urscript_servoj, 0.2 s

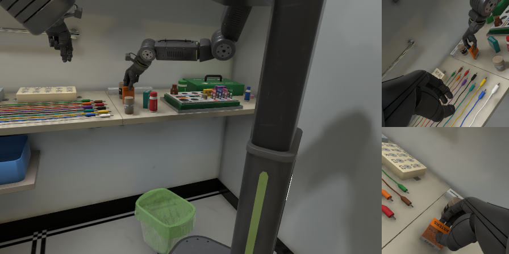R joints 17 23 -31 83 1 -58 66, 556 -208 871, 10 19 -98, 88 -47 0, 11, tips 13 27 104, 20 51 105, 5 51 105, -8 33 51, -18 33 46. L joints 38 32 -45 96 54 -65 -9, 539 98 1013, 0 0 -100, -64 77 0, 9, tips 13 -28 104, 20 -50 105, 5 -50 105, -8 -34 55, -18 -33 50. Torso joints 891. Base. Camera -168 627 1107, 41 -84 -35, -89 -46 7
servoj([0.2935, 0.4083, -0.5487, 1.4567, 0.0224, -1.0060, 1.1570]) # right
rq_move(219) # right
set_thumb([0.013, 0.027, 0.104]) # right
set_index([0.020, 0.051, 0.105]) # right
set_middle([0.005, 0.051, 0.105]) # right
set_ring([-0.008, 0.033, 0.051]) # right
set_little([-0.018, 0.033, 0.046]) # right
servoj([0.6624, 0.5623, -0.7867, 1.6724, 0.9414, -1.1332, -0.1584]) # left
rq_move(225) # left
set_thumb([0.013, -0.028, 0.104]) # left
set_index([0.020, -0.050, 0.105]) # left
set_middle([0.005, -0.050, 0.105]) # left
set_ring([-0.008, -0.034, 0.055]) # left
set_little([-0.018, -0.033, 0.050]) # left
set_torso([0.891])
set_base([0.000, 0.000, 0.0000])

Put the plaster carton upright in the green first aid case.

servoj([0.2815, 0.4235, -0.5351, 1.5193, 0.0197, -1.0415, 1.1648]) # right
rq_move(255) # right
set_thumb([0.014, 0.038, 0.101]) # right
set_index([0.019, 0.045, 0.103]) # right
set_middle([0.005, 0.046, 0.103]) # right
set_ring([-0.008, 0.033, 0.050]) # right
set_little([-0.018, 0.034, 0.044]) # right
set_thumb([0.013, -0.029, 0.104]) # left
set_middle([0.004, -0.051, 0.106]) # left
